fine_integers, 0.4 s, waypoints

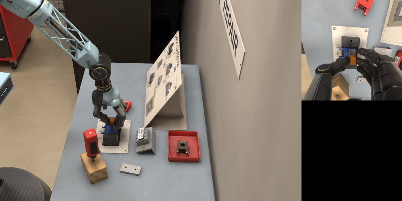R 665 103 100, 9 2 -100, 99 15 9, 11, tips 0 -16 175, 30 27 178, 0 18 176, -30 27 178. Base. Camera 998 -977 1186, -11 75 -66, 99 16 1
66501,10283,10030,20160,23374,1103,1096,0,-1578,17528,3034,2690,17840,0,1848,17643,-3034,2726,17827,0,0,0

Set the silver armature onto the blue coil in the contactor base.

66478,10297,9684,20131,23346,1168,0,0,-425,17033,3034,2680,17846,0,625,17214,-3034,2743,17853,6,0,2
